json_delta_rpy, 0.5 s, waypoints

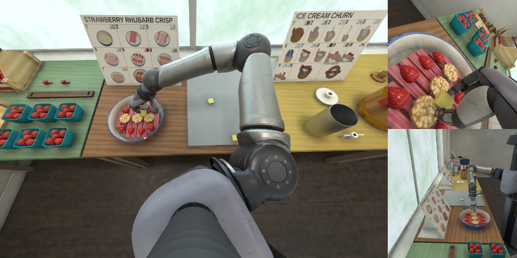R 468 48 79, -1 0 -100, 42 91 0, 14, tips 13 20 104, 13 55 105, 6 38 53, -8 36 47. Base. Head -26 67. Camera 103 -27 583, 35 -17 -92, -44 -90 0

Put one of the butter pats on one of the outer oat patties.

{"arm": {"position": {"x": 40.9, "y": 94.8, "z": -0.6}, "rotation": {"roll": 0.3, "pitch": -0.6, "yaw": 0.5}, "grip": 0.00, "thumb": {"thumb_x": 1.0, "thumb_y": 13.6, "thumb_z": -3.7}, "index": {"index_x": 1.8, "index_y": -12.8, "index_z": -3.9}, "middle": {"middle_x": 0.0, "middle_y": 0.0, "middle_z": -0.1}, "ring": {"ring_x": 0.0, "ring_y": 0.0, "ring_z": -0.1}}, "base": {"forward": -0.1, "left": -0.1, "turn_left": 0.0}, "head": {"pan": 0.0, "tilt": -0.1}}
